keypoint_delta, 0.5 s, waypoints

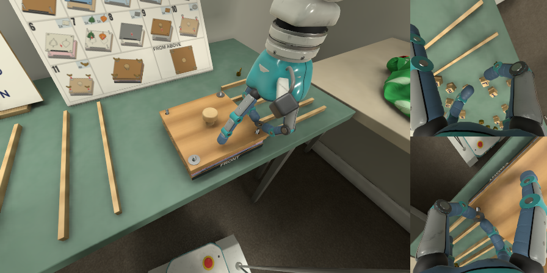R 99 215 208, -4 100 -2, -47 0 88, 13, tips 0 -14 111, 79 0 120, 0 12 112, -79 0 120. L -397 146 11, -1 100 0, 64 0 -77, 26, tips 0 20 111, 95 0 110, 0 -20 111, -90 0 114. Base. Head -20 50. Camera 1076, 0 77 64, 100 0 0

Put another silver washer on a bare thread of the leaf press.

R499513500494500512507500488t500503497i500500500m500494497r500500500 L500500500497500504503500497t500500500i501500499m500500500r496500497 B500500500
